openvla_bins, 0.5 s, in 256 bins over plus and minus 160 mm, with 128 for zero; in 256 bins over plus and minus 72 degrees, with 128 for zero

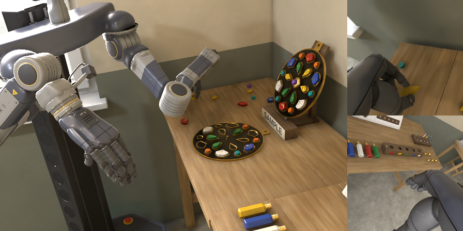R -132 107 774, 12 87 47, 84 16 -51, 96, tips 15 -12 123, 21 106 124, 4 106 125, -13 107 122, -28 104 102. L 87 -88 1637, 21 77 61, 87 14 -48, 4, tips 15 -33 124, 16 -61 126, 7 -43 68, -9 -40 60, -21 -40 54. Base. Camera 752, -12 -88 -47

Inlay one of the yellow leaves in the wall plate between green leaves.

128 128 128 128 128 128 255 128 128 128 128 128 128 128 128 128 128 128 128 128 128 128 150 152 74 136 192 162 0 128 128 128 128 128 128 128 127 125 128 127 126 128 128 126 128 128 128
